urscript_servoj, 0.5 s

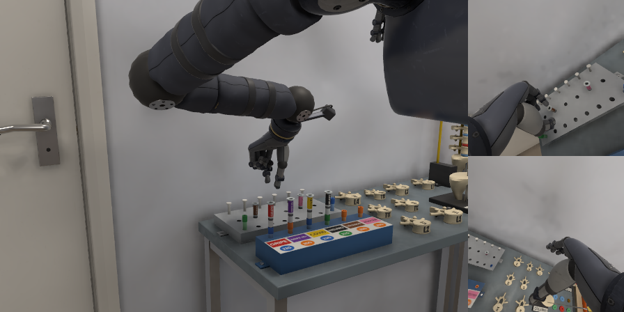R joints 91 50 -63 113 69 -97 57, 530 -205 438, 0 0 -100, 100 0 0, 96, tips 15 -12 123, 21 106 124, 4 106 125, -13 107 122, -28 104 102. L joints 63 31 -91 102 24 -79 91, 548 91 103, 5 1 -100, -99 -16 -5, 16, tips 15 -25 124, 16 -68 126, 6 -44 74, -10 -40 66, -21 -39 60. Torso joints 749. Camera -328 466 367, 93 -30 -21, -31 -95 -2
servoj([1.5969, 0.8796, -1.1067, 1.9794, 1.2067, -1.6850, 0.9882]) # right
rq_move(0) # right
set_thumb([0.015, -0.012, 0.123]) # right
set_index([0.021, 0.106, 0.124]) # right
set_middle([0.004, 0.106, 0.125]) # right
set_ring([-0.013, 0.107, 0.122]) # right
set_little([-0.028, 0.104, 0.102]) # right
servoj([1.1058, 0.5336, -1.5924, 1.7846, 0.4180, -1.3745, 1.5877]) # left
rq_move(213) # left
set_thumb([0.015, -0.025, 0.124]) # left
set_index([0.016, -0.068, 0.126]) # left
set_middle([0.006, -0.044, 0.074]) # left
set_ring([-0.010, -0.040, 0.066]) # left
set_little([-0.021, -0.039, 0.060]) # left
set_torso([0.749])

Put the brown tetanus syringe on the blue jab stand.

servoj([1.5955, 0.8802, -1.1074, 1.9808, 1.2058, -1.6843, 0.9890]) # right
servoj([1.0718, 0.5418, -1.6181, 1.6041, 0.3832, -1.1881, 1.5503]) # left
rq_move(214) # left
set_index([0.015, -0.068, 0.126]) # left
